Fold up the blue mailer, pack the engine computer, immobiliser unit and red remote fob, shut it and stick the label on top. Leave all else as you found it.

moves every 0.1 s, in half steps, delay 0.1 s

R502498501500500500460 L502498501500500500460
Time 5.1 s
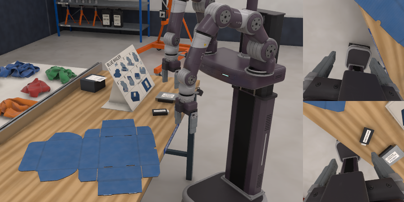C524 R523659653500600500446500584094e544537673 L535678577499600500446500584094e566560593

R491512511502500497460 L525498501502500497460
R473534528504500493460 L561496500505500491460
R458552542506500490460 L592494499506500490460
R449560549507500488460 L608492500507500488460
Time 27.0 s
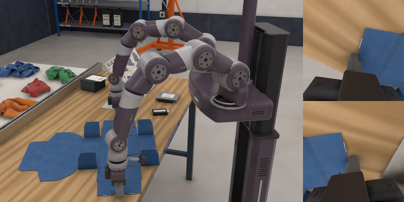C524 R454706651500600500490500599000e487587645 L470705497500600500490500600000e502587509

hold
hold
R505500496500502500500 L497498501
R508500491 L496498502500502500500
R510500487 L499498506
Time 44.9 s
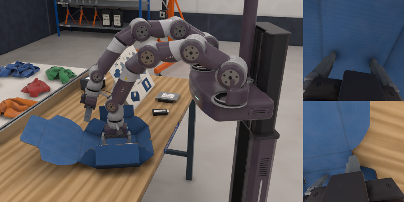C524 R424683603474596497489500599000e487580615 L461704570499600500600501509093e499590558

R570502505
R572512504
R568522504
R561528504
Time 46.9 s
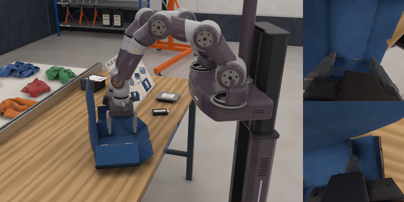C524 R448686604476597497489500599000e496569614 L470673562499600500600501510094e510562552

L575488426
L572500427
L553528443
L528554465
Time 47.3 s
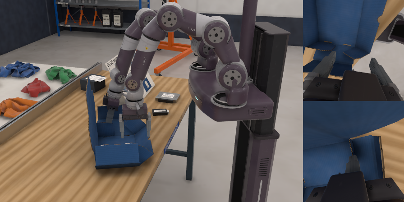C524 R448686604476597497489500599000e496569614 L485672547499600500600501510094e517553544

L510560483
L499550495
L482530499500498500500
L465514495
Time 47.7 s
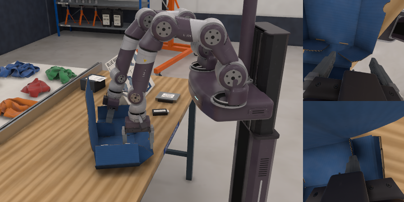C524 R448686604476597497489500599000e496569614 L486683544500600500600500510094e512561541

L452498494
L449490495
L448496494
L449502495
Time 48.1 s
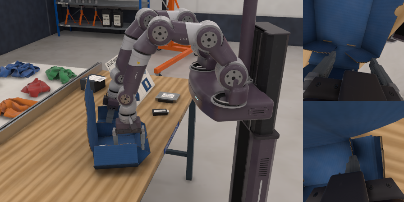C524 R448686604476597497489500599000e496569614 L476683543501600500599499510094e508564540

R500504500 L454508495
L461512495
L467514496
L474514496
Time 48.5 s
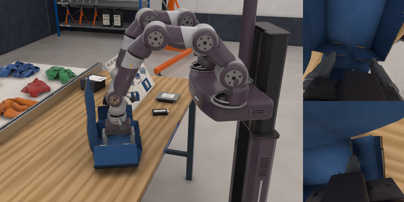C524 R448686604476597497489500599000e496569614 L466684542501600500599498510094e505568539

L485512498
hold
hold
L500508500499500502491
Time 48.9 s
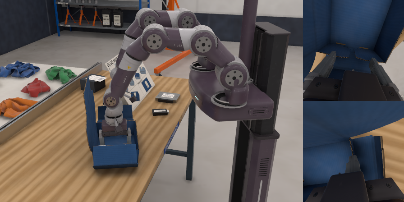C524 R448686604476597497489500599000e496569614 L464685541501600500599499510093e503571539

L500510500
L501512498499502502500
L501512498
L503514499
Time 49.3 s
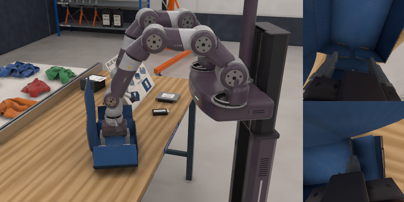C524 R449686604476597497489500599000e495569614 L463685541500600500600500510083e503571539

hold
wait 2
R500486500
R502468501499500502500 L503516499
R500446500498498503500
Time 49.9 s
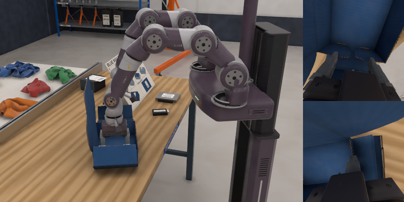C524 R449685605476597497489500599000e496568614 L463685541500600500600500510083e503571539

R502436501496494507500
R501426505497490517500 L504514500
R499424513498488527540
R501442529500492528540 L504516500
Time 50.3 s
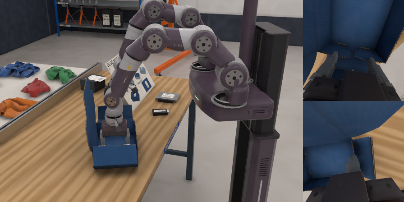C524 R449672605469595494485502599000e502557617 L463685541499600500600501510083e503571539

R503466542500498523540
R504478551502502520535
R503486565498504515500
R503494577489508510500
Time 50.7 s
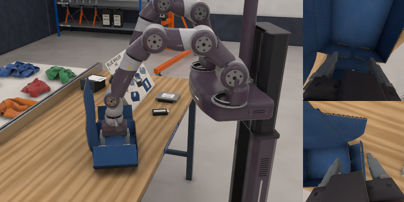C524 R450663613453588492482499598075e511552623 L463685541499600499600501510083e503571539

R498510576478510505500
R494524571471510501500e475522572 Le494512499
R496536565466508498500
R497542559462506493500
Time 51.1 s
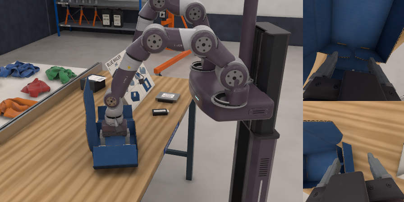C524 R450665629448584483488512598075e508553636 L463685541499600500600501510083e503571539

R502554536460498490500
R509566512460490485500 L504514500
R515566495463480480500
R518558490468472476500 L505516499
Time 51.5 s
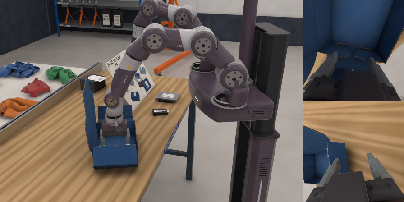C524 R450676637455579459489541591075e498565653 L463685541499600499600501510083e503571539

R521550489477466472500
R520538491488462474500
R513522494496474484500
hold
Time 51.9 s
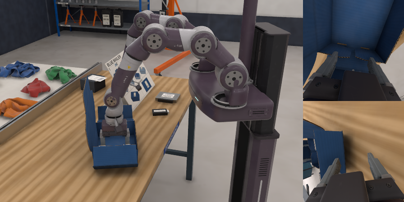C524 R454687636482576437479559578075e491580660 L463685541499600499600501510083e503571539

hold
hold
hold
hold
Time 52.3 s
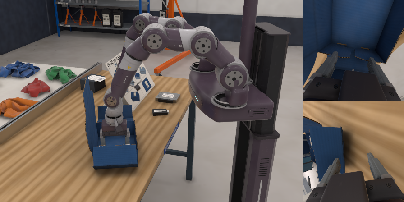C524 R455688636487576437477560577075e491582660 L463685541499600499600501510083e503571539

R499498497
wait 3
R504502463
R508504430
R508502418498500499500
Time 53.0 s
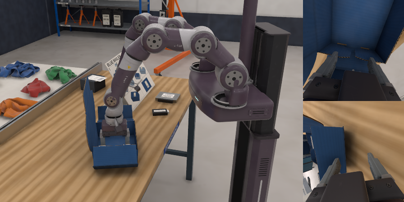C524 R455689631487576437477560577075e490581659 L463685541499600499600501510083e503571539

R509502424
R508500430499498502500
R509498435498498503495
R507496439499500506500
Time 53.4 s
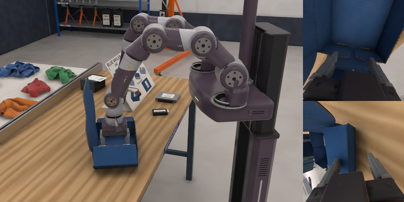C524 R456689615487575436477561576075e488580648 L463685541499600500600501510083e503571539

R509494440499500509500
R506494443505500510500
R504496451512504512493
R500504469521508512500
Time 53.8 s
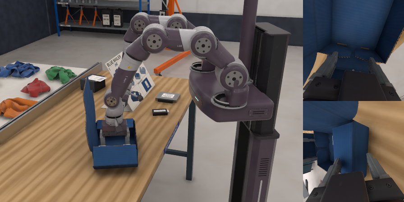C524 R458688603481576437474558577063e488578639 L463685541499600500600501510083e503571539

R500512488526510511496
R498516499530510511500
R499520502530512511496
R498522503532512510500
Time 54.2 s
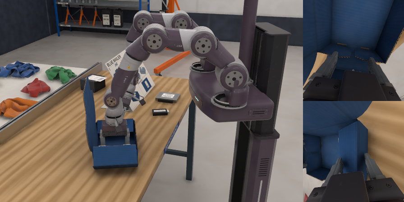C524 R457690601470584454475540588056e491574629 L463685541499600500600501510083e503571539

R496522507533512508491
R490524508532514505500
R488526509530514504489
R485524510529514502500 L504516500
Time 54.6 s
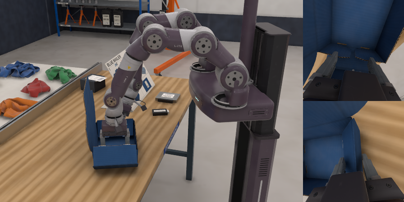C524 R456695602462589476482518597037e495575620 L463685541499600500600501510083e503571539

R487524511527512498490
R488526512522508495500
R490526513514506492492
R492520509
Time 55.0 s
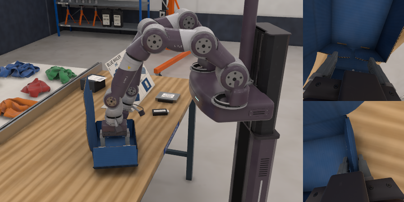C524 R454700604463593494489502599022e497580613 L463685541499600500600501510084e503571539

R492516505503502499497
R497510505
hold
hold
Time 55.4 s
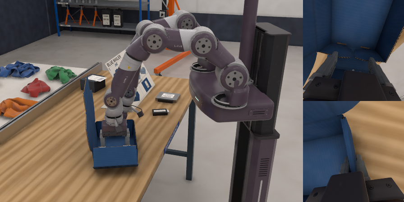C524 R453702604465594496490501600019e495581613 L463685541499600500600501510084e503571539

hold
hold
hold
hold
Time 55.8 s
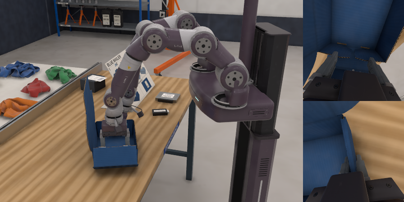C524 R453702604465594496490500600018e495581612 L463685541499600500600501510084e503571539

R499506502502500501492
R499510502
R499514502500500500492
R499518502
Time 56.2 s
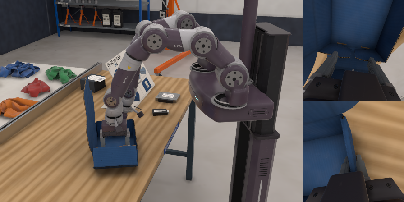C524 R453702604465594496490500600019e495582612 L463685541499600500600501510083e503571539

R498520503
R497522501501500503500
R497524501 L504518500
R498526499
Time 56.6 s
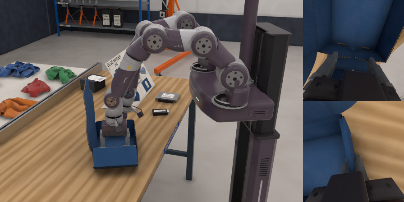C524 R453702605465594497491500600015e495582613 L463685541499600500600501510083e503571539

hold
R498526499
hold
R498526499
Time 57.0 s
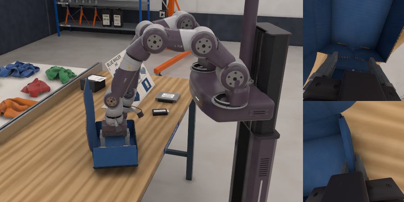C524 R453702605465594497491500600015e495582612 L463685541499600500600501510083e503571539

hold
hold
R498526499
hold
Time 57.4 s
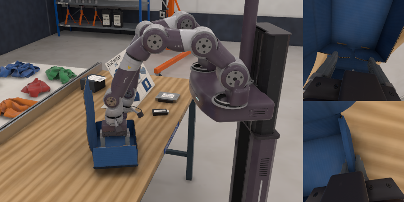C524 R453702605466594497491500600014e494582612 L463685541499600500600501510083e503571539

R498526499501498503507
hold
hold
R497526498
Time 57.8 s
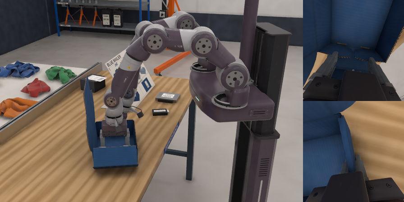C524 R453703605466594497491500600014e494582612 L463685541499600500600501510083e503571539

hold
hold
hold
hold
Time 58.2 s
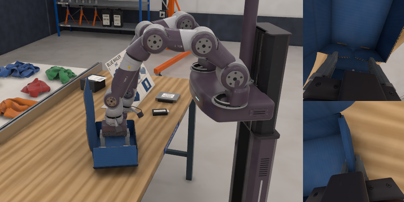C524 R454703605466594497491500600014e494582612 L463685541499600500600501510083e503571539

R497526498
hold
hold
hold
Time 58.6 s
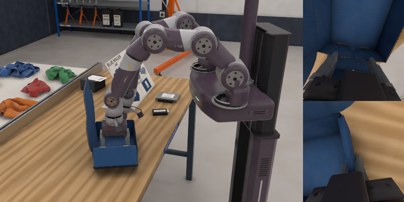C524 R454703605466594497491500600014e494582612 L463685541499600500600501510083e503571539

R497526498
hold
hold
hold
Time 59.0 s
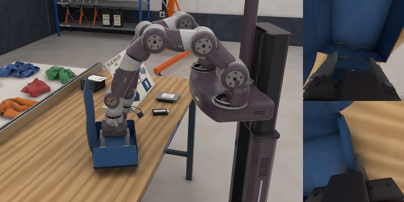C524 R454703605466594497491500600014e494583612 L463685541499600500600501510083e503571539

hold
hold
L504508500501500498500
R497524498 L504496500
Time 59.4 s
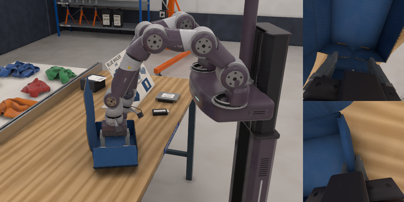C524 R454703605466594497490500600014e494583612 L463685541499600500600501510083e503571539

R497526498 L503480499501500503500
L497464501500500507500
L495454501501492514500
L492448502503484523500
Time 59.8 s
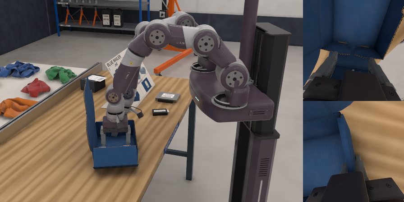C524 R454703605467594497490500600014e494583612 L464680541495600500599505510084e505567539

L490444501506480529500
R497524498 L490444494507478530491
L491452476506472529500
R497526498 L492462460507468527500
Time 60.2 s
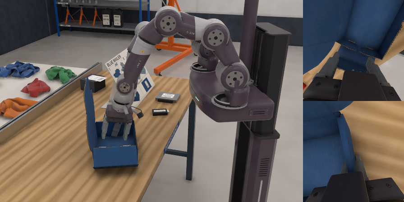C524 R454703605467594497490500600014e494583612 L462668541474596502593525526075e514556538

L493474449508466526500
L493484442508464526500
L496492437509464524500
L499500436513464522500
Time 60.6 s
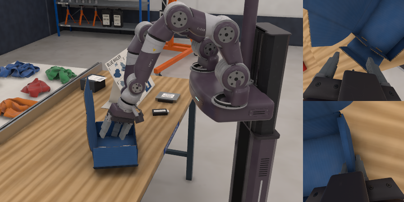C524 R454703605467594497490500600014e494583612 L461662530455589497577540550075e521552534

L500510442519466514500
L501518449527466509500
L500524453535466507500
L502526454541464506500e476520439
